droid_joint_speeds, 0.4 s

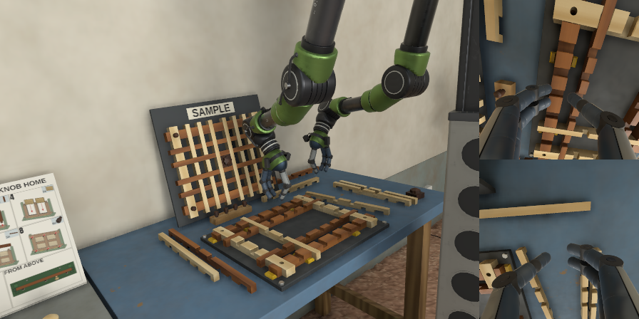R joints 17 7 72 39 -88 74, 480 -272 87, 0 0 -100, -12 -99 0, 24, tips 0 -21 145, 12 20 146, -12 20 147. L joints -23 20 52 14 -109 22, 453 35 83, 1 1 -100, -100 2 0, 24, tips 0 21 146, 12 -20 147, -12 -20 147. Torso joints 824. Base. Camera -251 863 494, 70 -67 -25, -70 -70 -8

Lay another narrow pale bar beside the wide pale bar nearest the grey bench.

[0.00, 0.00, 0.00, 0.00, 0.00, 0.00, 0.81, 0.000, 0.000, 0.000, 0.000, 0.000, 0.000, 0.000, 0.000, 0.000, -0.13, -0.07, 0.09, 0.47, 0.30, 0.79, 0.81, 0.000, 0.000, 0.000, 0.000, 0.000, 0.000, 0.000, 0.000, 0.000, 0.000, 0.000, 0.000, 0.000]
